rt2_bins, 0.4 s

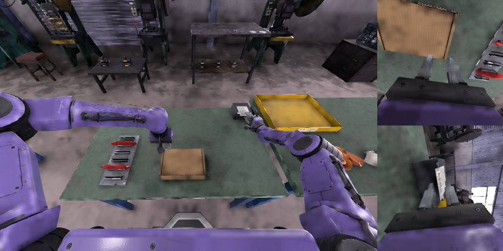R 749 -407 78, 96 19 -19, 19 4 98, 26. L 446 119 164, 3 0 -100, -1 100 0, 38. Base. Head 0 50. Camera 127 0 708, 64 0 -77, 0 -100 0

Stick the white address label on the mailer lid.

0 128 128 128 128 128 128 184 128 128 128 128 128 128 153 128 128 128 128 128
